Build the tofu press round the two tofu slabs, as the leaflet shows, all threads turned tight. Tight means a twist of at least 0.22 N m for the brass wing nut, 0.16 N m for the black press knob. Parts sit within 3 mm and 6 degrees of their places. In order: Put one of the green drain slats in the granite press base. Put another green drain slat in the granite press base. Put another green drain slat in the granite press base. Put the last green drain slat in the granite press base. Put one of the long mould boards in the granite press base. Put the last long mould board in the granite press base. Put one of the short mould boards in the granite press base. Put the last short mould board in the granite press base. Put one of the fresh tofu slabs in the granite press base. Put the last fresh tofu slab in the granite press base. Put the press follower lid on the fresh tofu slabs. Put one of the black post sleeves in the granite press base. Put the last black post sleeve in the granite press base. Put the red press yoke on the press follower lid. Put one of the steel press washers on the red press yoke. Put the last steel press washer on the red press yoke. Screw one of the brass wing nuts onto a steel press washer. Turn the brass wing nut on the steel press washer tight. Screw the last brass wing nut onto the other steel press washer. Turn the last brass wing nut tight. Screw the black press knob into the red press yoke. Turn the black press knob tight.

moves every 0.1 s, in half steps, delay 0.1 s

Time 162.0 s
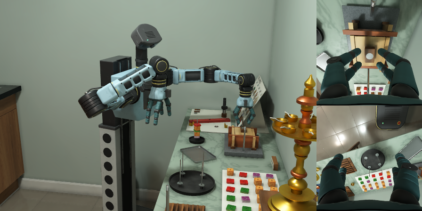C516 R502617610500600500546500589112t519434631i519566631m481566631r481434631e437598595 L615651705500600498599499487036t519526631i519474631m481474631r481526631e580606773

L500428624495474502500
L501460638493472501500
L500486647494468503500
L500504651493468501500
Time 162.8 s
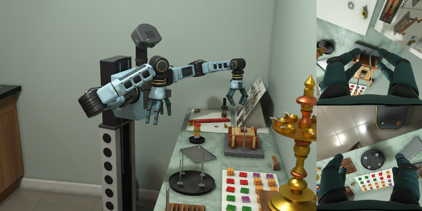C516 R502617611500600500546500589112t519434631i519566631m481566631r481434631e437597595 L615642752503599489598500520036t519526631i519474631m481474631r481527631e564605809

L498518648494468499500
L498518648495468497500
L498518648495468497500
L498518648495468497500
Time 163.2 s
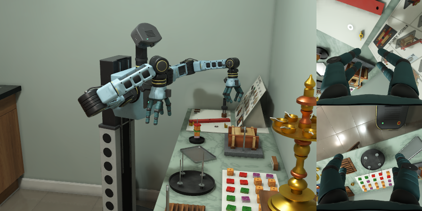C516 R502617611500600500546500589112t519434631i519566631m481566631r481434631e436597595 L615645777506599486592500539036t519526631i519474631m481474631r481527631e549605822

L499516646495468497500e437504536
L499516646495470497500
L499516646496470495500
L499518646496468495500
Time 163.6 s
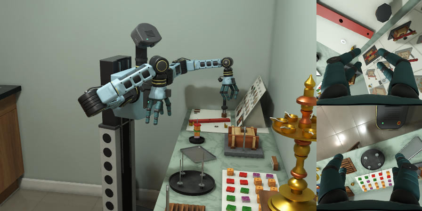C516 R502617611500600500546500589112t519434631i519566631m481566631r481434631e436597595 L615649802510598483583501555036t519526631i519474631m481474631r481527631e537605828

L498518643496468495500
L497516640496470495500
L499514625497472496500
L498510602500478496500e498506503
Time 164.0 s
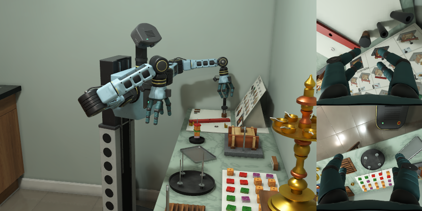C516 R502617611500600500546500589112t519434631i519566631m481566631r481434631e436597595 L615652827516597482572501569036t519526631i519474631m481474631r481527631e531605830

L499506568500484496500
L498502536
hold
hold
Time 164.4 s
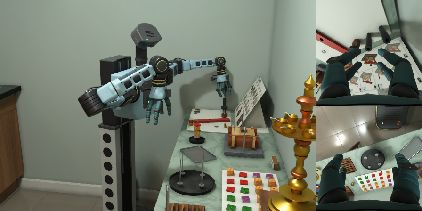C516 R502617611500600500546500589112t519434631i519566631m481566631r481434631e436597595 L615653838519597483566500575036t519526631i519474631m481474631r481527631e530606831

hold
hold
hold
L497498496
hold
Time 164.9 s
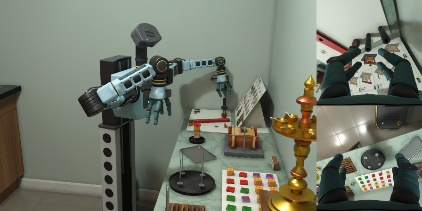C516 R502617611500600500546500589112t519434631i519566631m481566631r481434631e437597595 L615653839519597483566500576036t519526631i519474631m481474631r481527631e530606831

hold
hold
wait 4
L506508490t500498500i500504500m500505499r500495499
L514520483t500490497i500515496m500517495r500483495
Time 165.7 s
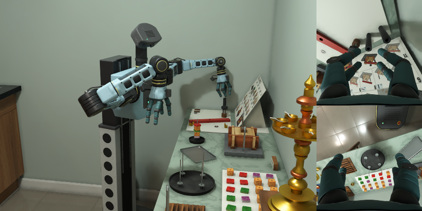C516 R502617611500600500546500589112t519434631i519566631m481566631r481434631e437597595 L615653838519597483566500576036t519526631i519474631m481474631r481527631e530605831

L516532479t500496499i500506499m500507498r500492498
L513540484t500501501i500498501m500497501r500502501
L508542491i500493502
L502538497500498500500
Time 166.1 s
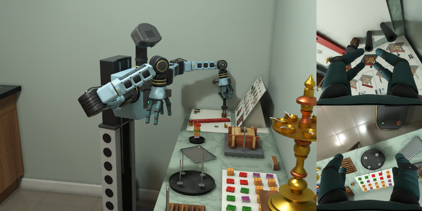C516 R502617611500600500546500589112t519434631i519566631m481566631r481434631e436597595 L618659835519597483566500575026t519523630i519480630m481480630r481520630e532606830

L498524499
hold
hold
hold
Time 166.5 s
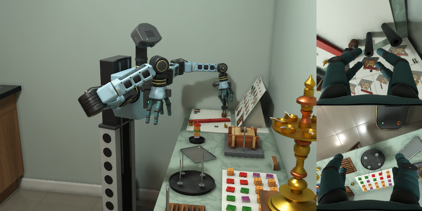C516 R502617611500600500546500589112t519434631i519566631m481566631r481434631e436597595 L618663835519597484565500576031t519524631i519476631m481476631r481523631e533606830

Lt500495500i500505500m500505500r500495500
Li500510500
Lt500495500i500504500m500505500r500495500
Lt500495500i500504500m500505500r500495500
Lt500495500i500503500m500505500r500495500
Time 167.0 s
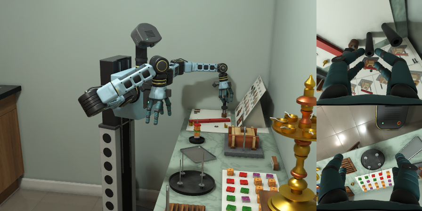C516 R502617611500600500546500589112t519434631i519566631m481566631r481434631e437597595 L618663835519597484565500576020t519519631i519482631m481481631r481519631e533606830

Lt500497499i500505499m500504499r500495499
Lt500487494i500520491m500519491r500481491
Lt500479489i500533481m500531482r500469482
Lt500478489i500533481m500528483r500472483
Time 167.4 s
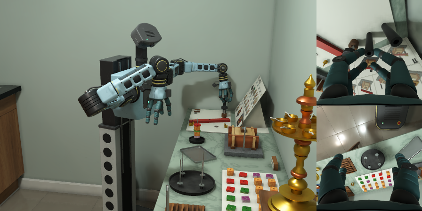C516 R502617611500600500546500589112t519434631i519566631m481566631r481434631e437597595 L618663835519597484565500576014t519515630i519485630m481493627r481506627e533606830

Lm500520488r500479487
Lt500481491i500531483m500519489r500481488
Lr500481489
Lt500482492i500530484m500518490r500482490
hold
Li500529485m500517490r500483490
L498484499t500483493i500528486m500516491
L498458499t500484493i500527486r500484491
L497424496m500515491r500485491
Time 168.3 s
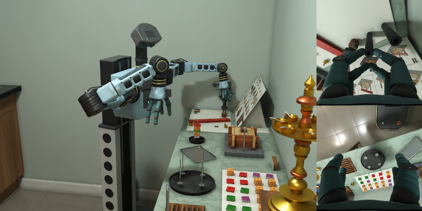C516 R502617611500600500546500589112t519434631i519566631m481566631r481434631e437597595 L618662835519597484565500576013t519514630i519485630m481494627r481505627e533606830

L497392489i500526487m500514492r500485492
L495380468r500486492
L494388437e508498498
L492412404500498500500t500485494m500514493e508502498
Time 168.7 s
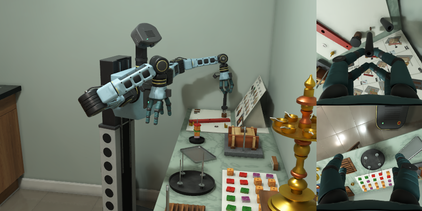C516 R502617611500600500546500589112t519434631i519566631m481566631r481434631e437597595 L618645832519597484565500576013t519514630i519485630m481494627r481505627e533604830

L490442378
L489464361500498500500
L488476353499498502500
L487480351499496502500t500485494i500525488m500513493r500487493
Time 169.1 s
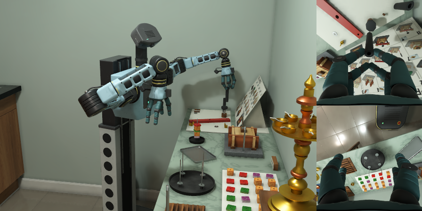C516 R502617611500600500546500589112t519434631i519566631m481566631r481434631e437597595 L617635811520597485564499577013t519515630i519485630m481494627r481505627e534605829

L488482349i500524488
L488482349497498501500t500486494m500512493r500488493
L488482349497498501500i500524489
L489482352497498501500
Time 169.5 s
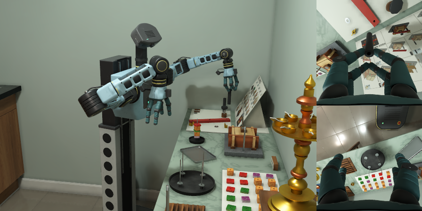C516 R502617611500600500546500589112t519434631i519566631m481566631r481434631e437597595 L616632786520597486562499578013t519515630i519485630m481494627r481505627e540604827

L489482352497496501500
L489482352
L489482352498496499500e577492436
L486482353e577486428
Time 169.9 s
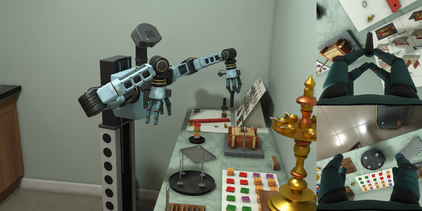C516 R502617611500600500546500589112t519434631i519566631m481566631r481434631e437597595 L615629761519597486560500580013t519515630i519485631m481494627r481505627e552604820

L488480353498498499500
L488480353498498499500
L490480354
L490482354498496499500
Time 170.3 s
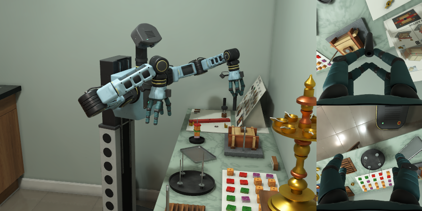C516 R502617611500600500546500589112t519434631i519566631m481566631r481434631e436597595 L614626735520597486559500581013t519515630i519485631m481494627r481505627e565601807

L490480354
L487480355498496499500
L487480355
L489482356498496499500
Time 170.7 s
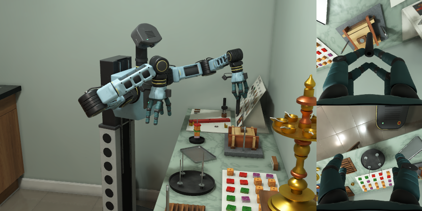C516 R502617611500600500546500589112t519434631i519566631m481566631r481434631e436597595 L613623710520597486557500582013t519515630i519485631m481494627r481505627e576598787

L490482354
L491482357498496499500
L490484362
L492500388
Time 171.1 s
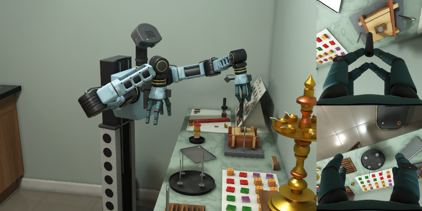C516 R502617610500600500546500589112t519434631i519566631m481566631r481434631e436597595 L611620685520597487555500583013t519515630i519485631m481494627r481505627e579594764

L493526430
L497538469
L501528494
hold
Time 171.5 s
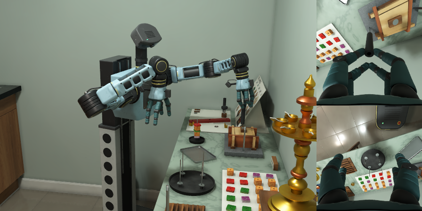C516 R502617610500600500546500589112t519434631i519566631m481566631r481434631e436597595 L610623672520597487555500583013t519515630i519485631m481494627r481505627e577594749

hold
hold
hold
hold
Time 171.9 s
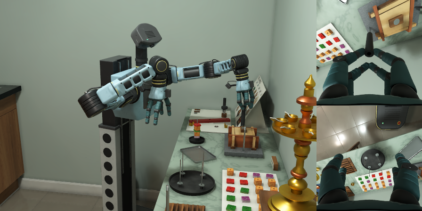C516 R502617610500600500546500589112t519434631i519566631m481566631r481434631e436597595 L610624672521597486555500583013t519515630i519485631m481494627r481505627e577594750

L499500506
L501500507
L501500507
hold
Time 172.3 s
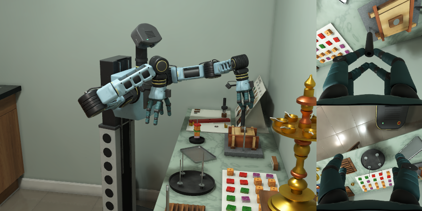C516 R502617610500600500546500589112t519434631i519566631m481566631r481434631e436597595 L611624673521597486555500583013t519515630i519485631m481494627r481505627e577594750

hold
L498498503500498500500
hold
Lt500487495i500525488m500512494
hold
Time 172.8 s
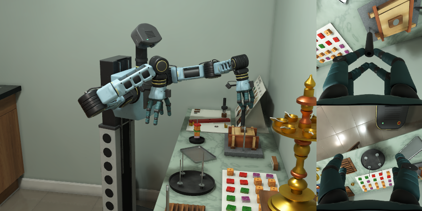C516 R502617610500600500546500589112t519434631i519566631m481566631r481434631e436597595 L611624673521597487555500584013t519515630i519485631m481494627r481505627e577594750

hold
hold
L501500503t500487495i500523488m500511494r500489494
L504500500
L508498498i500522489m500511495
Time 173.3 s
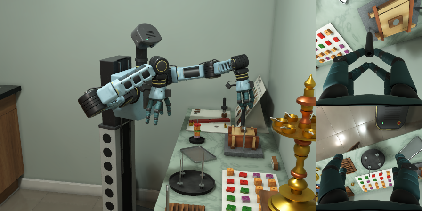C516 R502617610500600500546500589112t519434631i519566631m481566631r481434631e436597595 L611624673521597487554500584013t519515630i519485630m481494627r481505627e577594750

L511498497497500501500
L512498495
L512500495497502501500t500488496m500510495r500490495
L509500496
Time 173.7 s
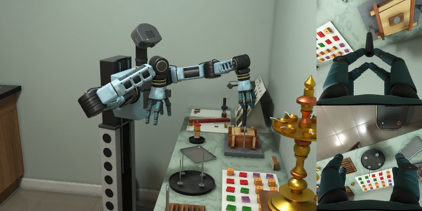C516 R502617610500600500546500589112t519434631i519566631m481566631r481434631e436597595 L613624672520597486554501584014t519515630i519485630m481494628r481505627e577594749

L505504498
L502508501t500488496i500520491m500509496r500491496
L499512502t500489496i500519492m500508496r500492496
L498514503i500518492m500507496r500493496
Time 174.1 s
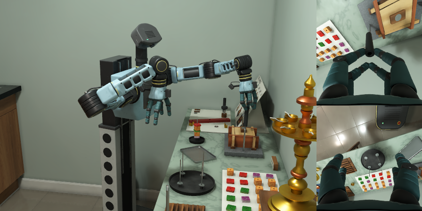C516 R502617610500600500546500589112t519434631i519566631m481566631r481434631e436597595 L614625671520597485555501583014t519516631i519486630m481494628r481505628e577595748

L498514503i500517492
L500498504t500490497m500506497r500494497
hold
hold
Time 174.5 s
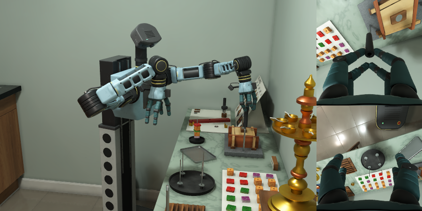C516 R502617611500600500546500589112t519434631i519566631m481566631r481434631e436597595 L613626671520597485555501583014t518516631i519486630m481494627r481506628e577595748

hold
hold
hold
L498496503t500488496m500507497r500493497
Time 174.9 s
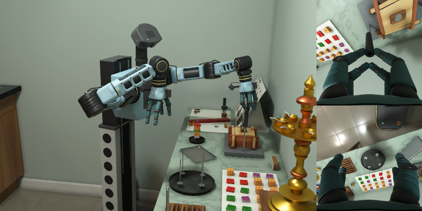C516 R502617610500600500546500589112t519434631i519566631m481566631r481434631e436597595 L614626671520597485555501583014t518516631i519486630m481494627r481506628e577595748

L499494502
hold
L498494503
Lt500490496i500516493m500506497r500494497
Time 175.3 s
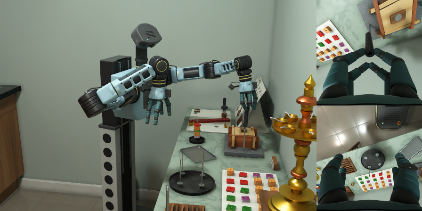C516 R502617610500600500546500589112t519434631i519566631m481566631r481434631e436597595 L614625671520597485555501583014t518516631i519486630m481494628r481506628e577595748

L498496503
hold
Lt500489496
Li500518492m500507496r500492496
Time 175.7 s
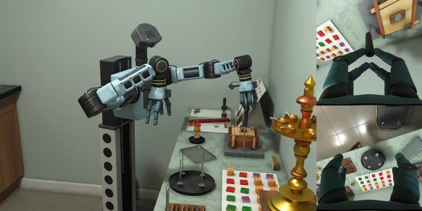C516 R502617610500600500546500589112t519434631i519566631m481566631r481434631e436597595 L614625671520597485555501583014t518516631i519486630m481494628r481506628e577594748

Lt500488495m500508496
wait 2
Lt500487495i500520491m500509495r500490495
Lt500486495i500521491m500510495
Li500522490m500511495r500489494
